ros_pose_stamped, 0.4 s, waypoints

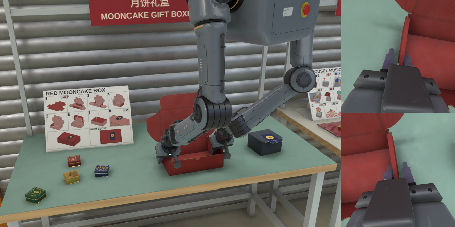R 255 -70 38, 51 -29 -81, -41 -91 7, 26. L 359 162 35, 56 -19 -81, -42 -91 -7, 25. Base. Camera -644 973 775, 70 -60 -37, -65 -76 -1
right_pose: {position: {x: 0.2553, y: -0.0697, z: 0.0383}, orientation: {x: 0.932, y: -0.188, z: 0.294, w: 0.096}}
right_gripper: {position: 0.0262}
left_pose: {position: {x: 0.3590, y: 0.1615, z: 0.0347}, orientation: {x: 0.926, y: -0.214, z: 0.310, w: 0.031}}
left_gripper: {position: 0.0253}
base: {forward: 0.0000, left: 0.0000, turn_left: 0.000}

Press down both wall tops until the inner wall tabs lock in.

right_pose: {position: {x: 0.2672, y: -0.1185, z: 0.0359}, orientation: {x: 0.931, y: -0.188, z: 0.293, w: 0.107}}
right_gripper: {position: 0.0242}
left_pose: {position: {x: 0.3602, y: 0.1324, z: 0.0351}, orientation: {x: 0.925, y: -0.215, z: 0.311, w: 0.027}}
left_gripper: {position: 0.0233}
base: {forward: 0.0000, left: -0.0002, turn_left: 0.000}
